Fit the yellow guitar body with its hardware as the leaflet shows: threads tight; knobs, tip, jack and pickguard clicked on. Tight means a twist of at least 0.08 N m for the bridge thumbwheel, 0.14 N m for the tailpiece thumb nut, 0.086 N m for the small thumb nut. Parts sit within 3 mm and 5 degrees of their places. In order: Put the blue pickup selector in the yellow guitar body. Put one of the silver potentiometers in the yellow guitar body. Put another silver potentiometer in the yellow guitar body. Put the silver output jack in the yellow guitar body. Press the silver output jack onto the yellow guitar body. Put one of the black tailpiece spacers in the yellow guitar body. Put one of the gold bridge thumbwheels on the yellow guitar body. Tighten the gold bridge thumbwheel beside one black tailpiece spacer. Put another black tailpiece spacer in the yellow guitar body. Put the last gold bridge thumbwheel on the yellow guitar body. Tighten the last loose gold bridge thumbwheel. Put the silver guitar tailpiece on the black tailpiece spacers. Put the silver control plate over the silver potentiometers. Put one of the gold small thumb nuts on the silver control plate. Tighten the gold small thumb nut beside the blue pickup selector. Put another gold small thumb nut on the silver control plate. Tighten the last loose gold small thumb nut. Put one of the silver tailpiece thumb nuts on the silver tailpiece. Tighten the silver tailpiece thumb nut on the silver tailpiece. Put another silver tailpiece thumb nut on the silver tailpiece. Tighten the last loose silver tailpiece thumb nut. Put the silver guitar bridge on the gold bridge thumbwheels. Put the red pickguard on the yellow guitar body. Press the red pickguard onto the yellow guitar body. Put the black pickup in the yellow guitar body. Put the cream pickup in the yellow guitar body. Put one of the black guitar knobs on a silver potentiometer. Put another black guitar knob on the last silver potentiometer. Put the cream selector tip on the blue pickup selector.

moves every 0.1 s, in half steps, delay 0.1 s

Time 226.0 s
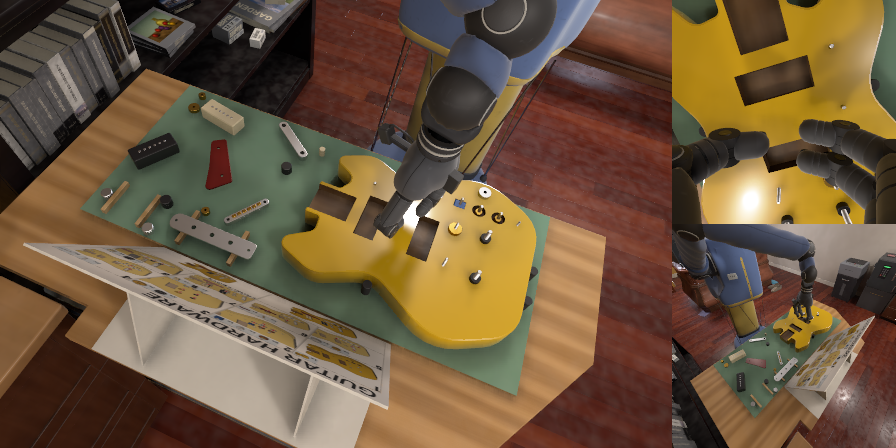C558 R536654352497600503568500573025t500475659i515522660m485523660e485535441

R404496574505490498500e425494569
R404498574505490498500e428496572
R405498572505490498500e432496574
R404498574505490498500e437496575
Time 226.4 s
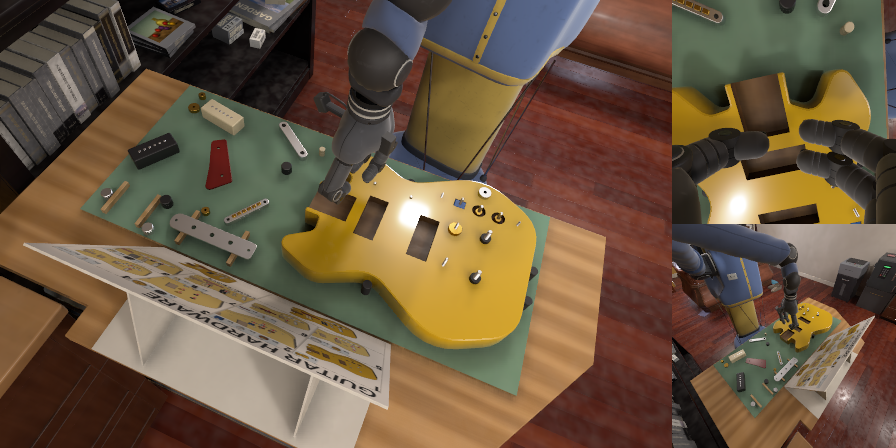C558 R515654368499600505562497578025t500475659i515522660m485523660e468533457

R404496574505490498500e441498577
R404498574505490498500e445500578
R405496572503490497500e447500579
R405496572503490499500e451502578
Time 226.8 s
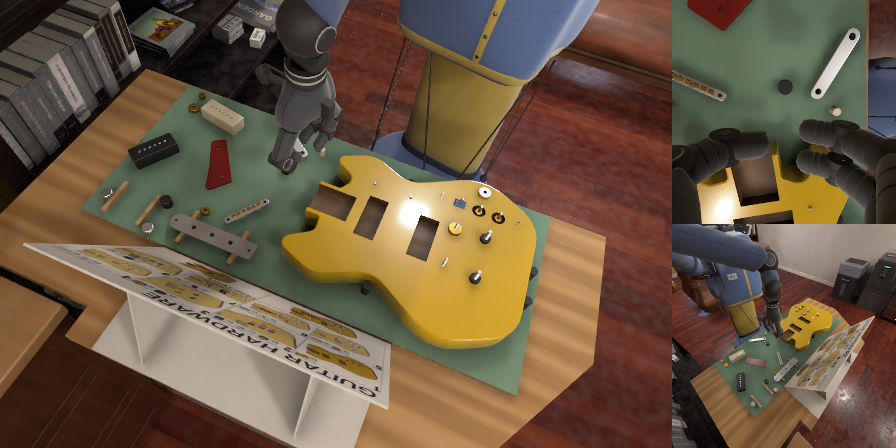C558 R494654384501600507556493583025t500475659i515522660m485523660e455532475

R404498574504490499500e456504578
R404498574505490498500e460504577
R404496574505490498500e465504577
R404496574503490499500e467506575
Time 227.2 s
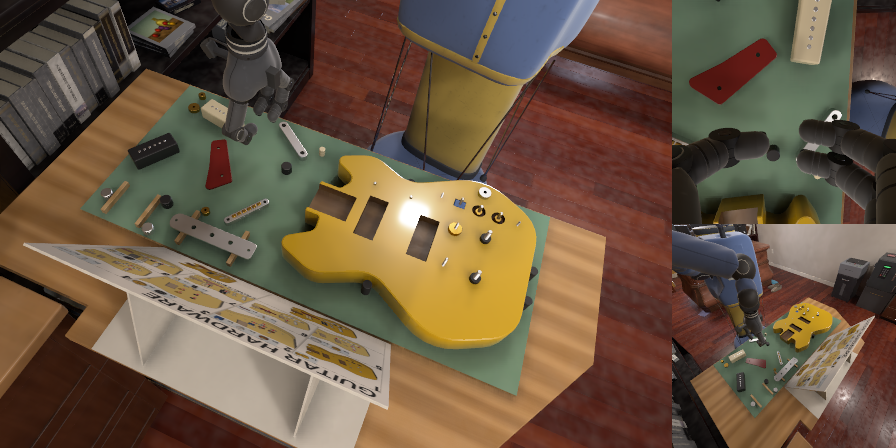C558 R473654400503600509549491587025t500475659i515522660m485523660e445532493

R405496572503490499500e470506572
R405498572503490499500e474508567
R405506572504490499500e476514563
R412520569504490499500e475522553
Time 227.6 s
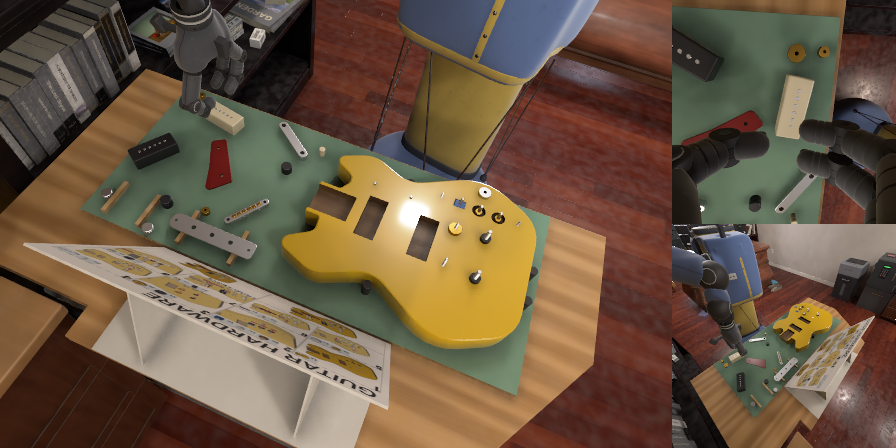C558 R452654415504599511542488590025t500475659i515522660m485523660e438533510

R437550548503492499500e476532527
R465574526503494499500
R488570511
R499546504
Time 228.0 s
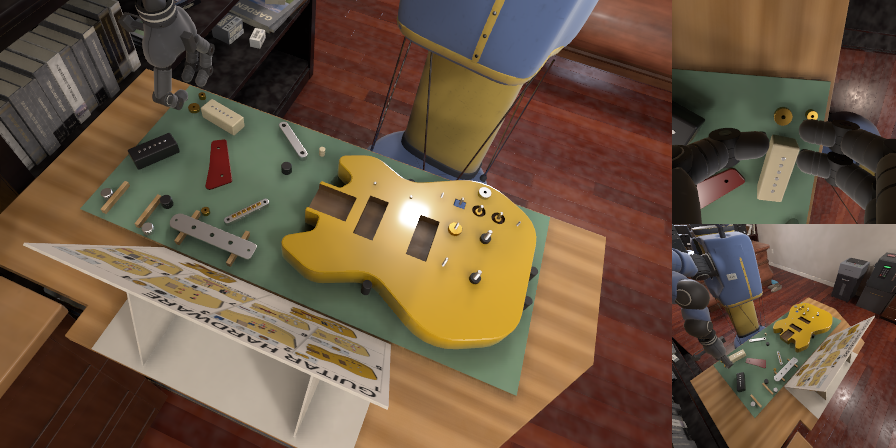C558 R438664426506599513537486592025t500475659i515522660m485523660e433539517

R504520501
hold
hold
hold
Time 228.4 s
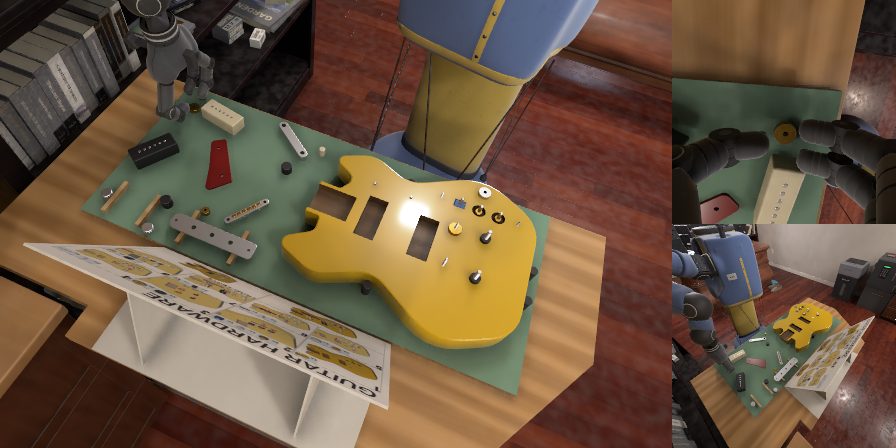C558 R437671426505599514536485592025t500475659i515522660m485523660e431542516

hold
hold
R504496499
R505496498
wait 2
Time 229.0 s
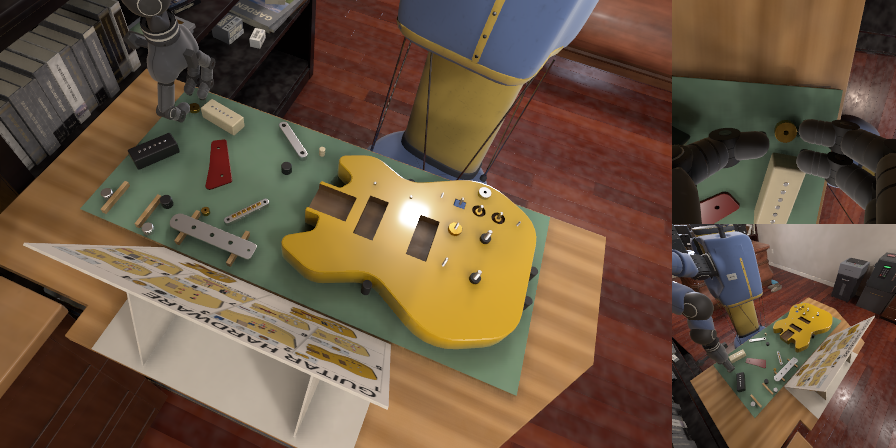C558 R437671426505599513536486592025t500475659i515522660m485523660e431542516

hold
R503498503
R502502505
R502506505
R502508505e488520504
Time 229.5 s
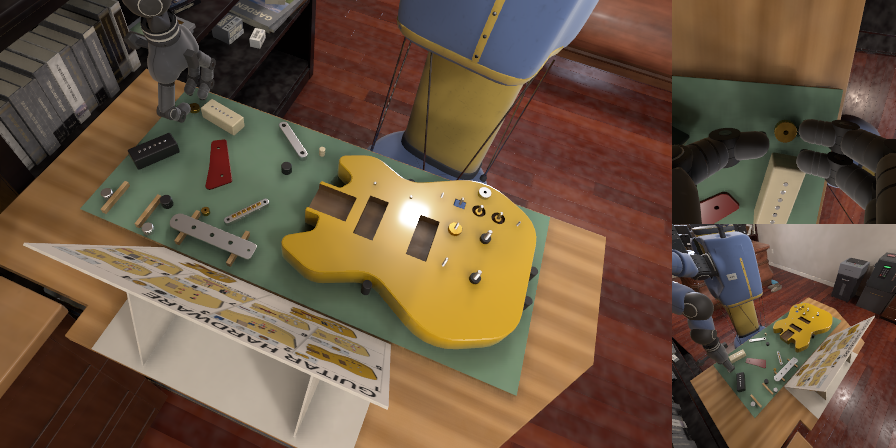C558 R437671426505599513536486592025t500475659i515522660m485523660e431542516

R504508506e485526505
R503510503e488522504
R504510501e491520501
R502508501e491518501
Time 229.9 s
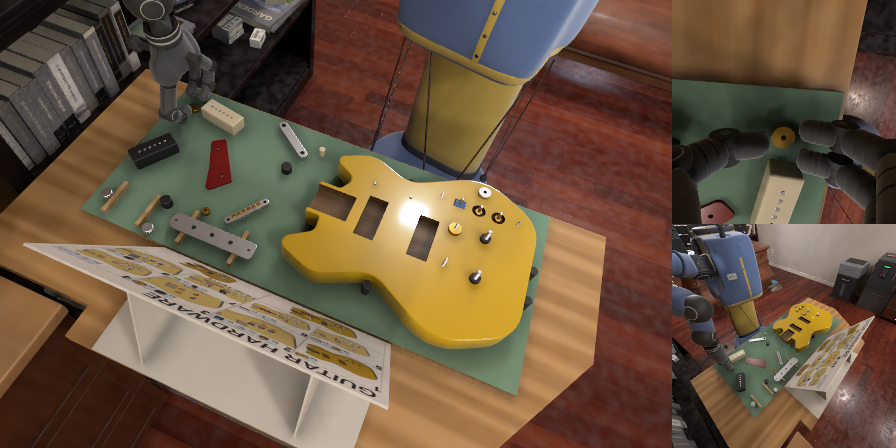C558 R437674427505599513536486592025t500475659i515522660m485523660e429546517

R504506501e491518501
hold
hold
hold
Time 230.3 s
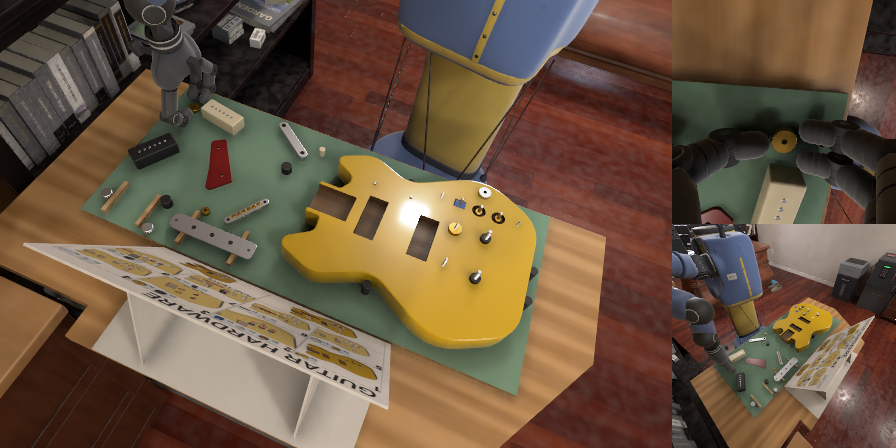C558 R437675427505599513536486592025t500475659i515522660m485523660e428548517

Rt500506500i500495500m500495500
hold
R503498499t500505500i500495500m500495500
Rt500503500i500495500m500495500
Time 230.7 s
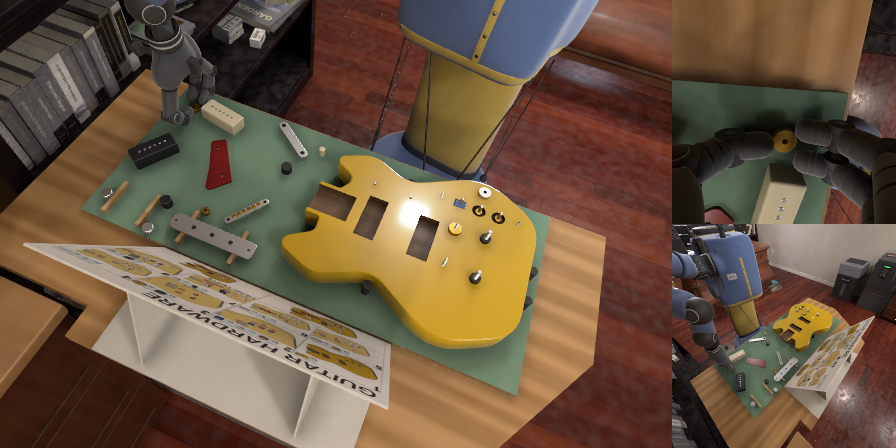C558 R437675427505599513536486592016t500480659i515518660m485519660e428548517

Rt500503500i500495500m500495500
R502496501t500498500i500495500m500495500
Rt500500499i500499499m500499499
Rt500503498i500498498m500498498
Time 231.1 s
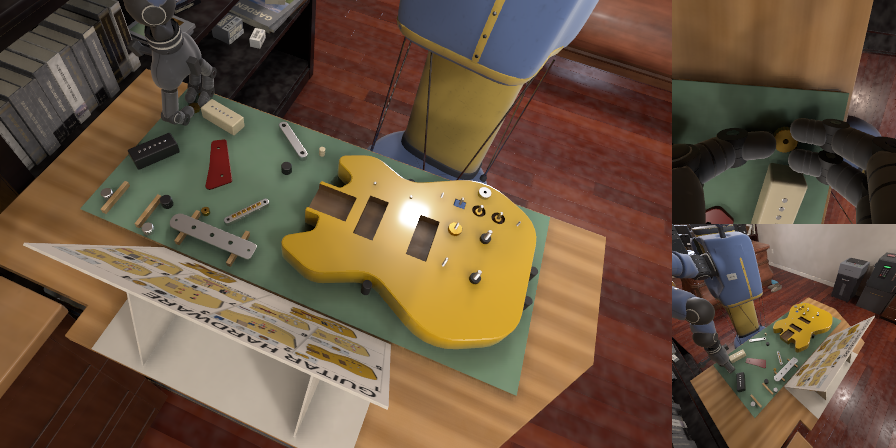C558 R437675427505599513536486592011t500481659i515514661m485515661e428548517

Rt500506497i500498498m500497498
Rt500506497i500496498m500496498
R502494501t500507497i500495498m500495498
R502490501
R503484499m500494497
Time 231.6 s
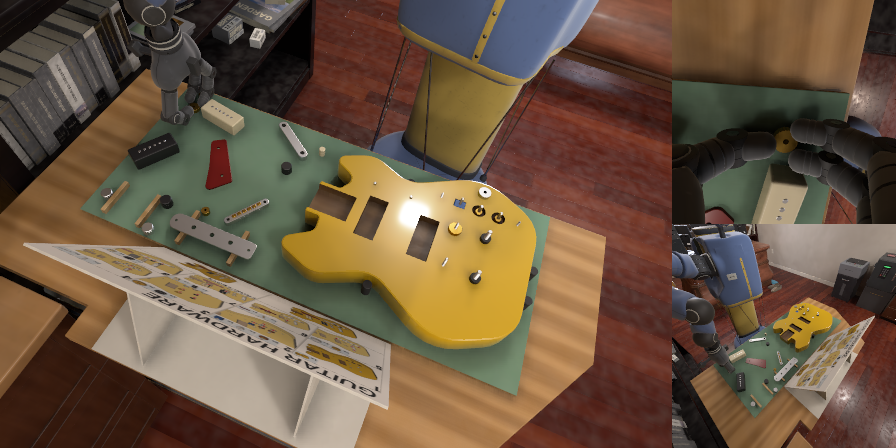C558 R437675427505599513536486592011t500482659i515515660m485515660e428548517

R504480499t500506497i500494497
R504476501
R502474501
R502480501
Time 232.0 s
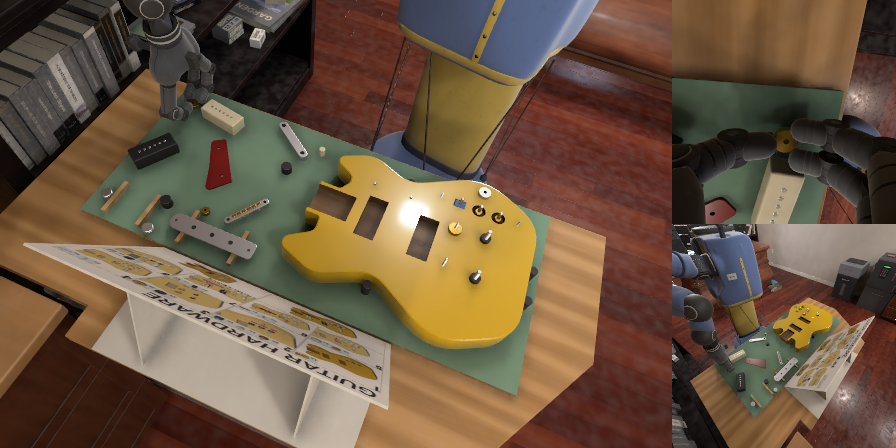C558 R437672427505599513536486592011t500482659i515515661m485515661e429547518

hold
hold
hold
R504472499
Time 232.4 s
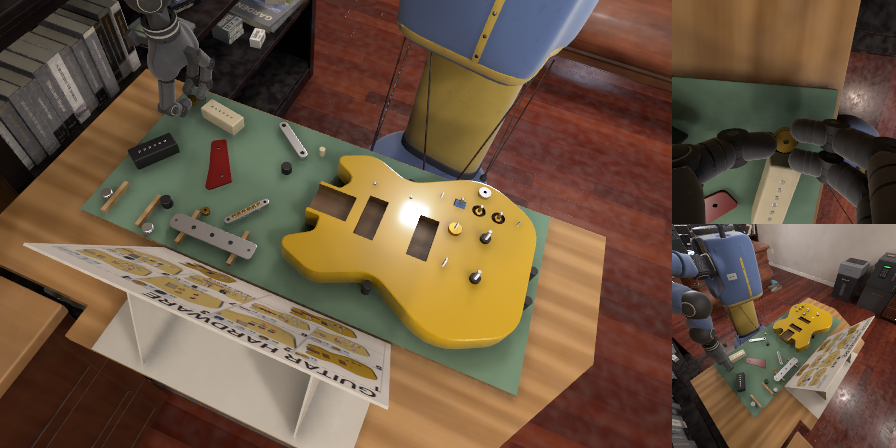C558 R437670427505599513536486592011t500482659i515515661m485515661e429546518

R508444496
R529422478499498502500e520460490
R554422462500496500500e528456468
R578442441500494500500e531466441
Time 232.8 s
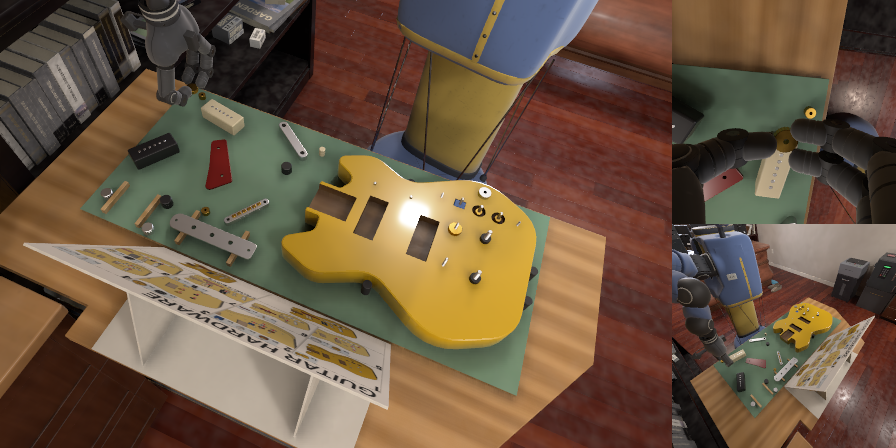C558 R441658424505599513536487592011t500482659i515515661m485515661e431541518

R590472432502492501500e531482424
R597490424502492501500e531490411
R599496424500494500500e531494411
R599498424499494497500e532498414
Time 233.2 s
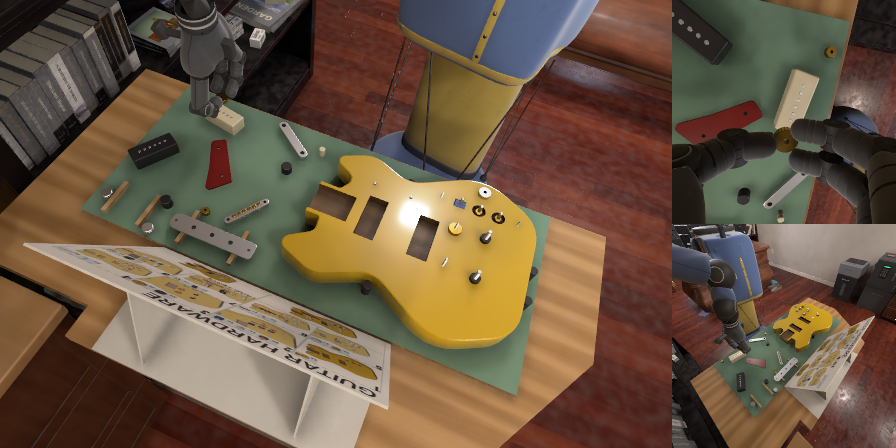C558 R459653409503599514531486594011t500482659i515515661m485515661e439535504

R598496426499494497500e537500413
R598498426500494500500e541502413
R601496425500494500500e546502410
R599498424500494500500e548506411
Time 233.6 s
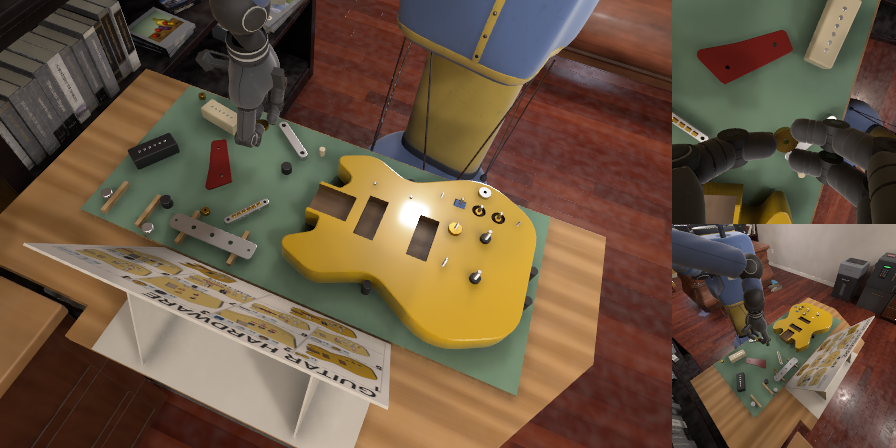C558 R479653394503599515527485595011t500482659i515515661m485515661e447533485

R599496424498494499500e551506414
R599498424498492499500e555508416
R599498424499492497500e561508418
R596498426499494497500
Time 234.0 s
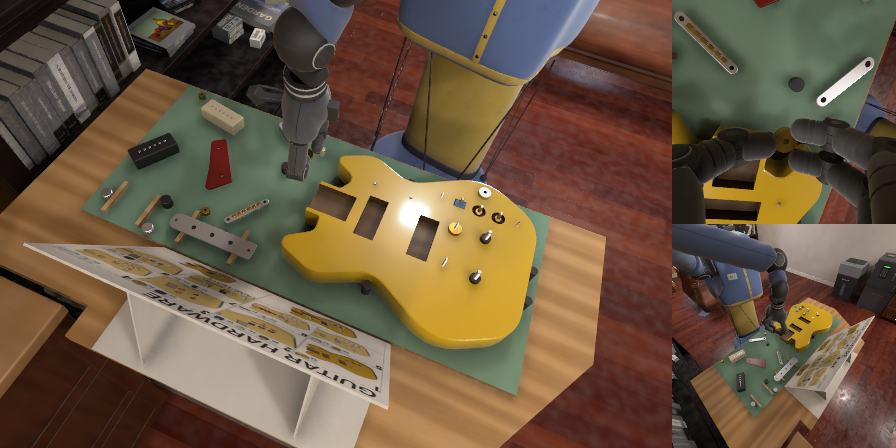C558 R500653378502599515522485596011t500482659i515515661m485515661e460533466

R599496424500494500500
R598496426500494500500
R601498425498494499500
R598498426498494499500e587508427
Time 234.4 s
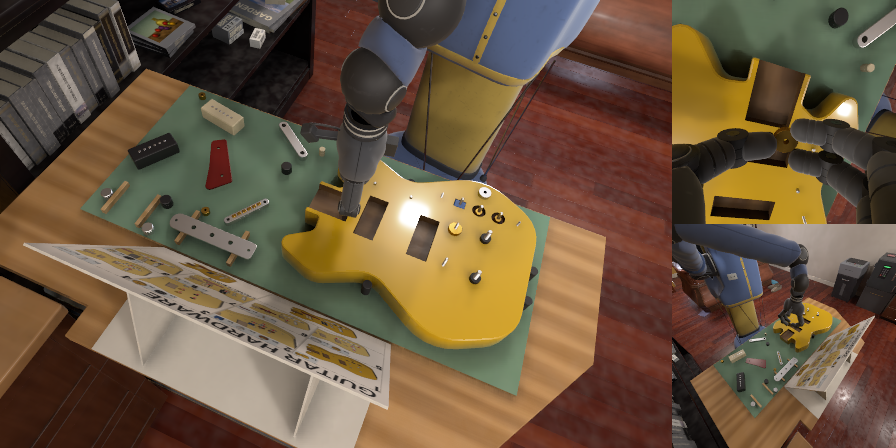C558 R520653362502599516517484597011t500482659i515515661m485515661e475535449

R595498428498494499500e609488432
R598496426498494499500e614492436
R598496426497492501500e607510436
R590502432e597524441
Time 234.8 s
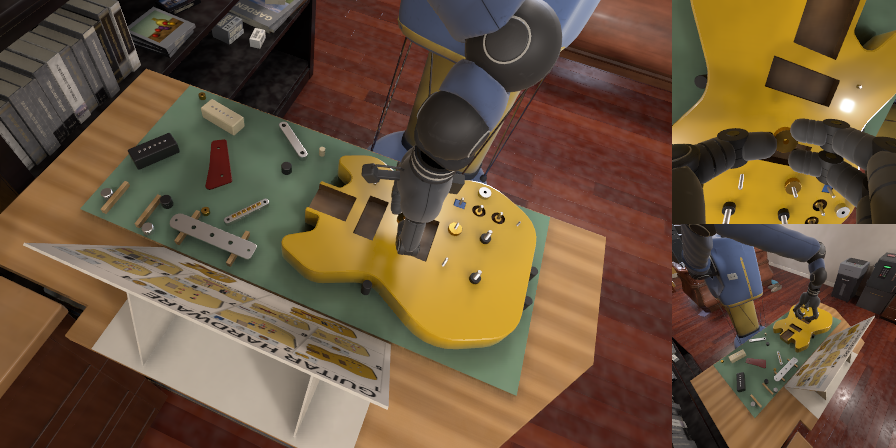C558 R540653346502599516513484598011t500482659i515515661m485515661e497534434

R579506439498494499500
R555512458
R532514475
R513508492
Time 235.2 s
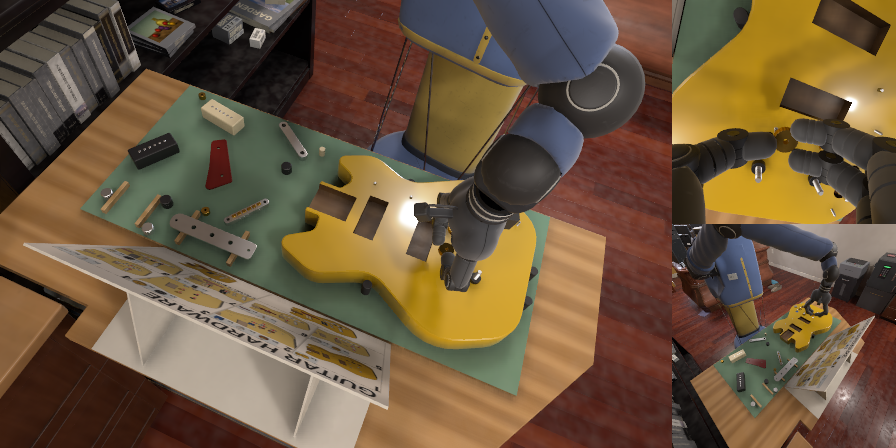C558 R555655334501599516509484598011t500482659i515515661m485515661e516538424

R504502499
hold
hold
hold
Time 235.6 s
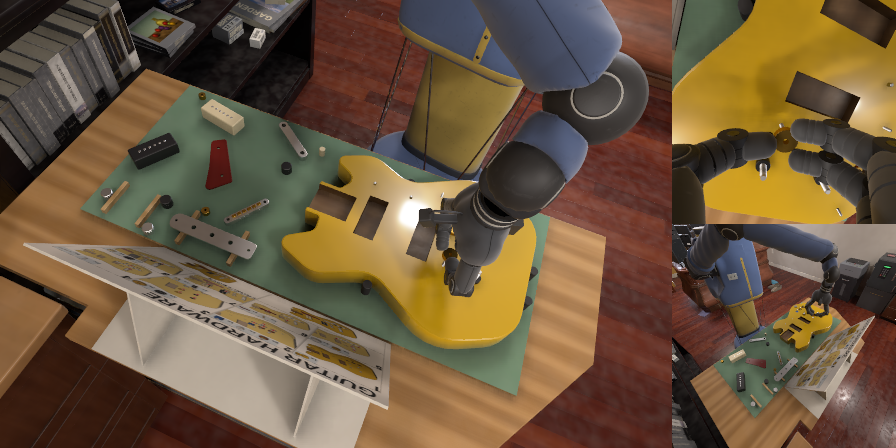C558 R556656333501599515509485598011t500482659i515515661m485515661e517540422

hold
R501498504
hold
hold
hold
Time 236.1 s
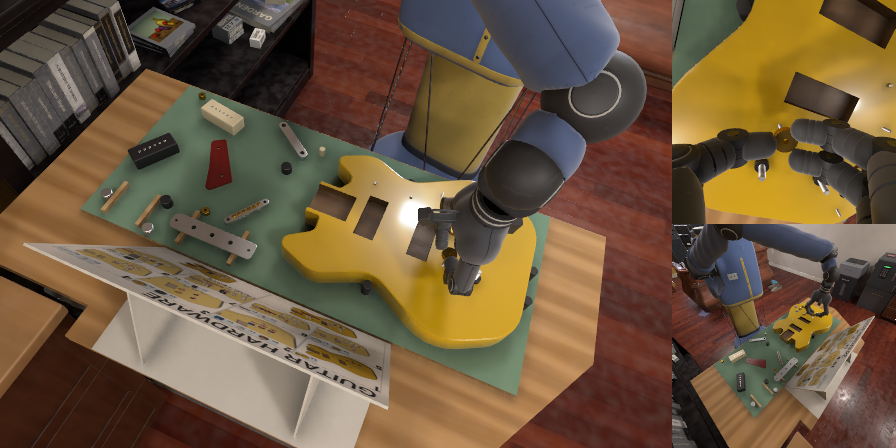C558 R556656334501599515509485598011t500482659i515515661m485515661e516539423

hold
R502502501
R502508501
R502510501
R499508502
R501506503
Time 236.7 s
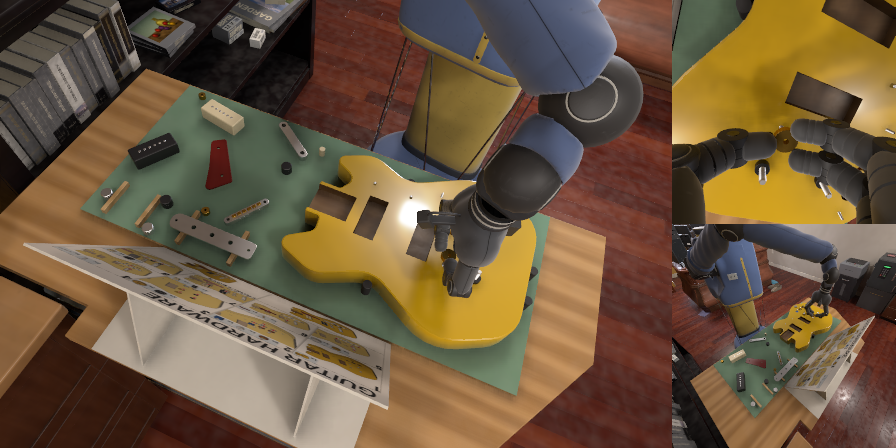C558 R556658334501599515509485598011t500482659i515515661m485515661e516540422

R501506503
R502508501
R502508501
R502508501
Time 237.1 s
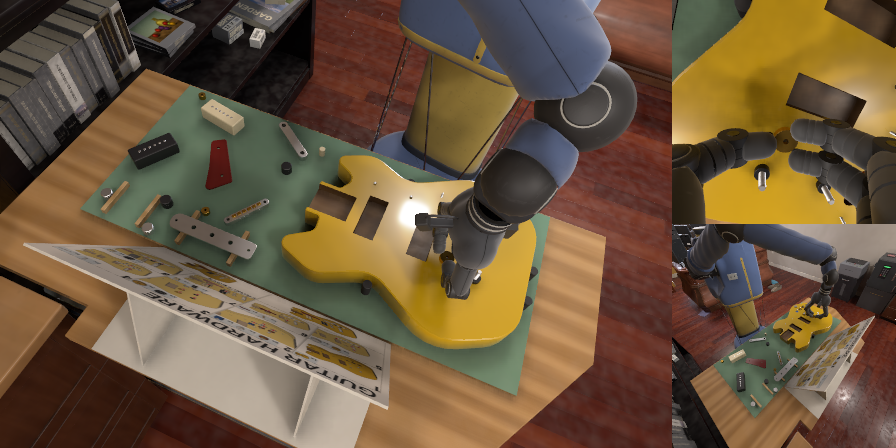C558 R556660334501599515509485598011t500482659i515515660m485515661e515542422

R501508503
R501508503
R501508503
R502508501
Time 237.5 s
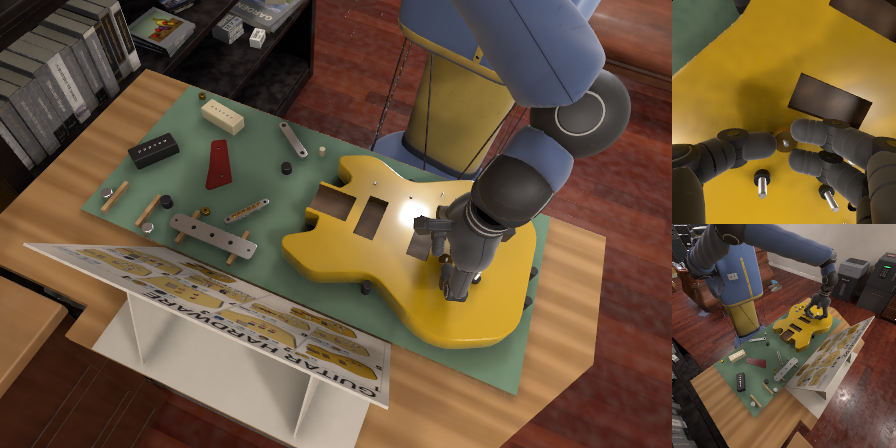C558 R556662334501599515509485598011t500482659i515515660m485515661e515543421

R502508501t500505497i500494496m500494496
R502506501
hold
R501498503
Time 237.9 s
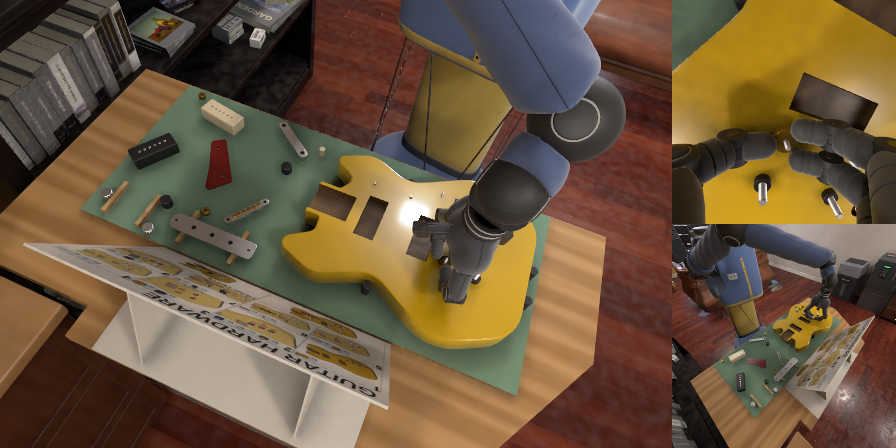C558 R556664334501599515509485598011t500482658i515515660m485515660e515544421

hold
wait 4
R500496500500498500500t500503499i500496498m500496498
Rt500501500i500499500m500499500
Rt500499500i500501500m500501500
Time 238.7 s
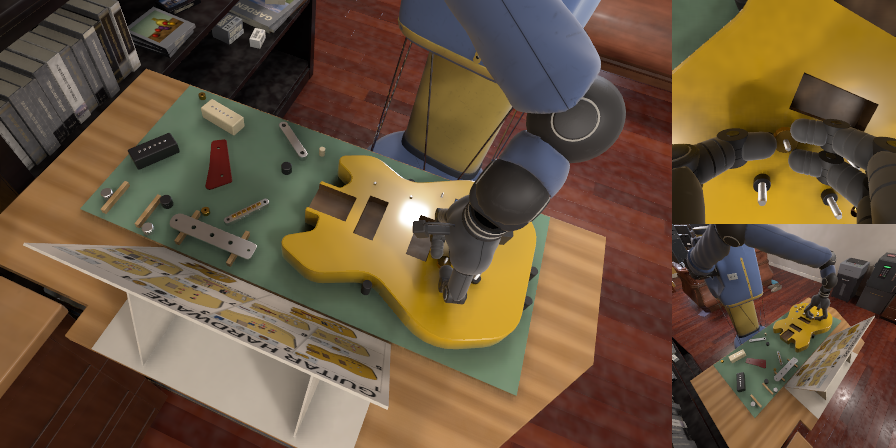C558 R556664334501599515508485598011t500482658i515515660m485515660e515544421

Rt500497500i500503500m500503500
Rt500495500i500504500m500504500
Rt500495500i500507500m500506500
Ri500505500
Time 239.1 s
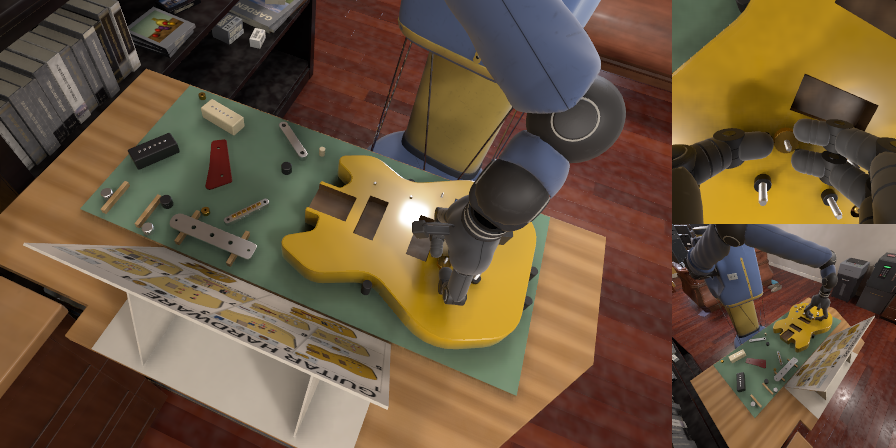C558 R555664334501599515509485598018t500478659i515518660m485519661e515544421

hold
R501494503
R501488503
R501484503
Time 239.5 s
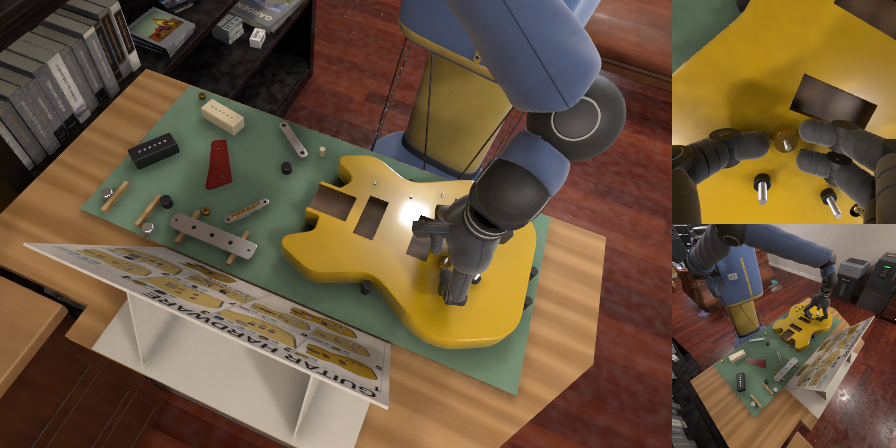C558 R555663334501599515509485598024t500476658i515522660m485522661e515544421

R504480501500496500500
R504482501494474498500
R503488503489446494500
R501496504487430493500
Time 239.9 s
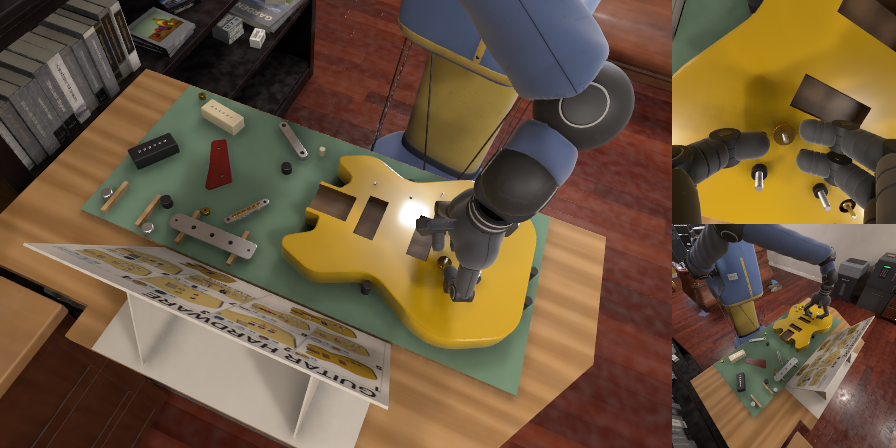C558 R556660334501599513496487599024t500476659i515522660m485523661e515541422

R502502505485424495500
R503504503484428497500
R502504505488436498500
R501502503492462499500
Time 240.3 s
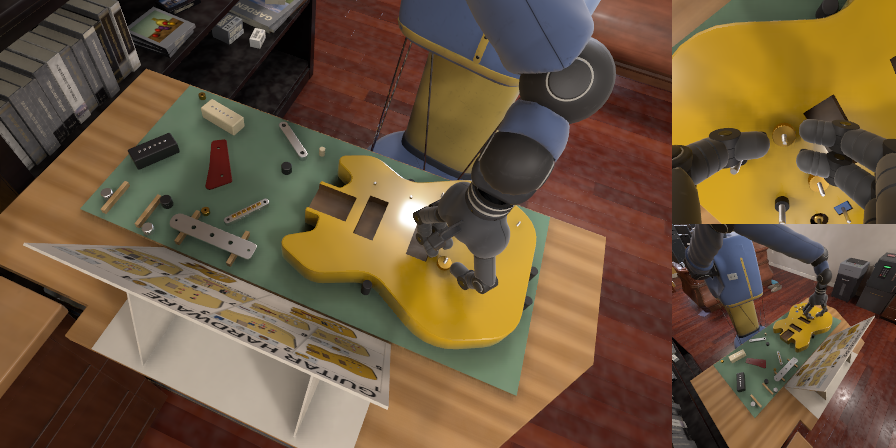C558 R556661334500600503446497584024t500476659i515522660m485523661e513534427

hold
R502498501500498500500
R504498501
R504498501
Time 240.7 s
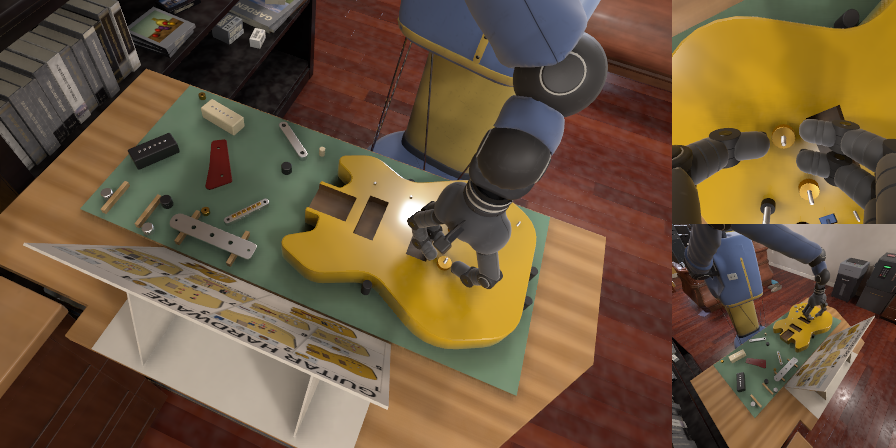C558 R555661334499600501436499577024t500476659i515522660m485523661e512532429

hold
hold
R502502501498502499500t500503499i500499499m500498499
R504506501t500505499i500497499m500497499
R504506501498500499500t500502500i500499499m500499499
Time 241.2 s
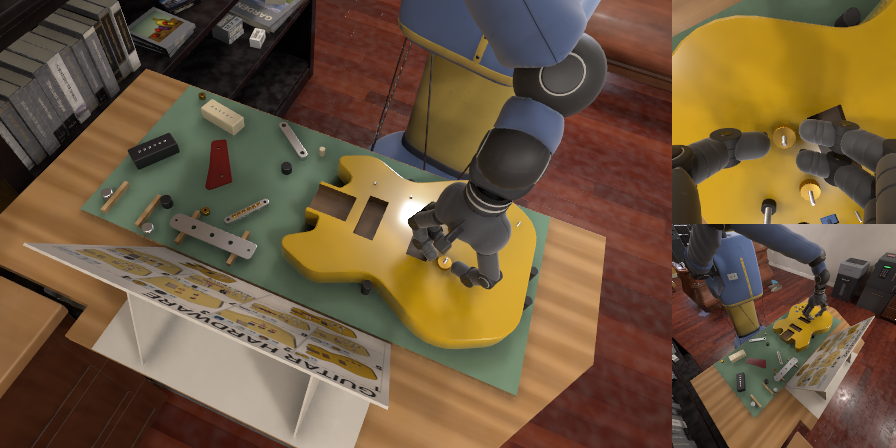C558 R556662334500600500437500577022t500477658i515522660m485522660e512532429

R502506501t500502499i500498499m500498499
R502506501t500504498i500496498m500496498
R502506501
Rt500499502i500500501m500500501
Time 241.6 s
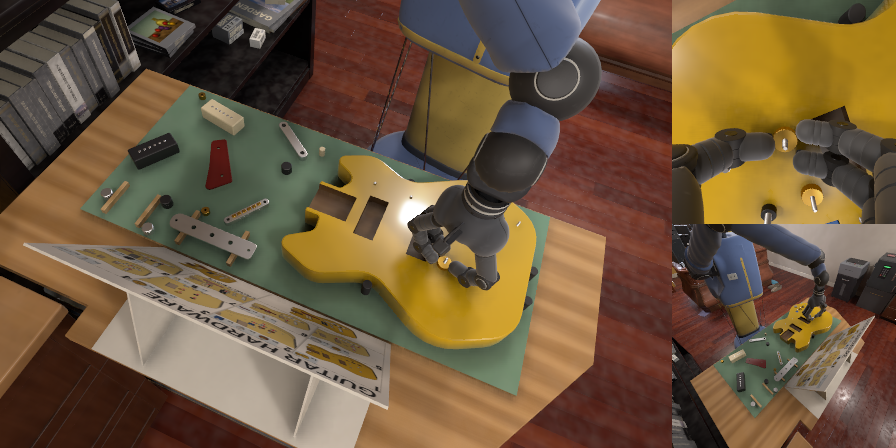C558 R556664334500600500436500577015t500481657i515519658m485518659e511533428

R501500503t500499501m500501501
Rt500497502m500502502
Rt500498501m500501501
Rt500499501i500497501m500497501
R500498500500502500500i500496500m500495500
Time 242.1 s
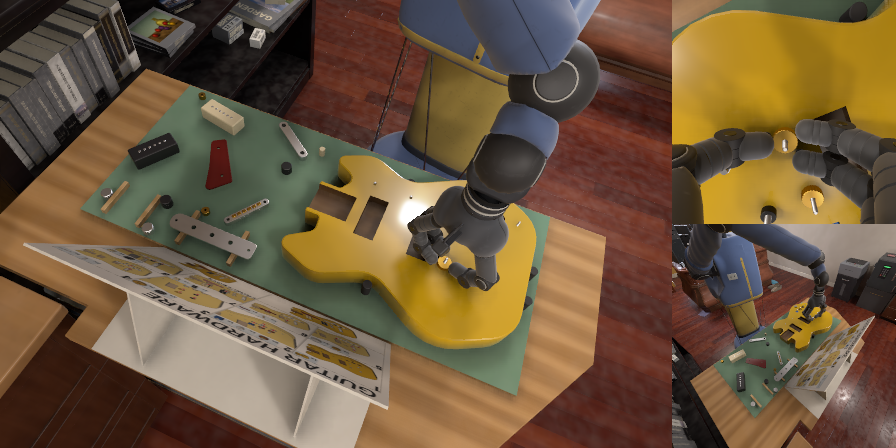C558 R556664334500600500436500577017t500479658i515519660m485519660e511533428

Rt500501500i500495500m500495500
R502498501500502500500i500495500m500495500
Ri500495500m500499500
R502498501500502500500i500495500m500500499
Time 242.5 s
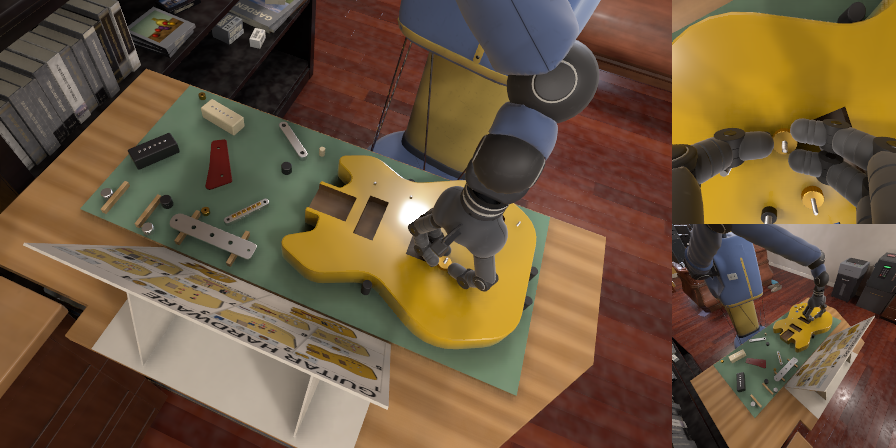C558 R556664334500600500437500578013t500479659i515514660m485515661e511534428

R502498501500504500500t500503499i500499499m500497498
R502498501500512500500t500506497i500497497m500495497
R502498501500528500500t500507496i500496496m500494497
R502498501500560500500t500505498i500496498m500495498e486524491
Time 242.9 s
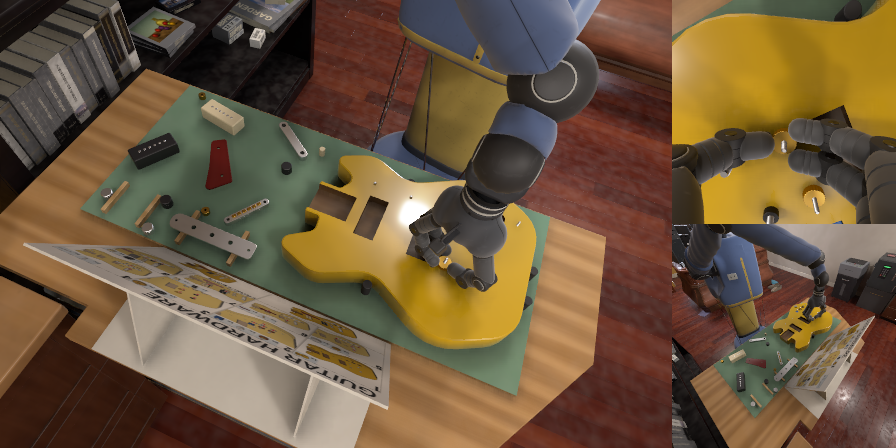C558 R556664334500600500441500580011t500480659i515513660m485515660e510534428

R502498501500590500500m500494498
R502498501500604500500t500505497i500495497m500494497
R502500501500608500500t500506497i500494496m500493496
R502500501500606500500e475544487
